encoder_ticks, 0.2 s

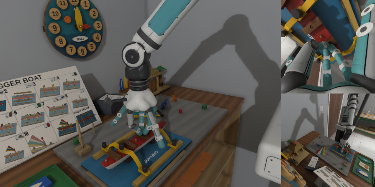R joints -24 22 115 0 43 114, 493 193 101, 0 0 -100, 0 -100 0, 1, tips 0 -10 145, 105 -34 136, 5 4 148, -8 4 148, -104 -34 137. Torso joints 660. Base. Camera 119 589 432, 64 -69 -35, -75 -66 -6
1774,2296,3354,2044,2540,3349,1,0,-10,145,105,-34,136,5,4,148,-8,4,148,-104,-34,137,660,0,0,2048

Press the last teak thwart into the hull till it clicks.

1779,2279,3340,2051,2572,3334,43,0,-30,146,110,-36,133,18,24,148,-20,23,148,-111,-36,131,660,0,0,2048
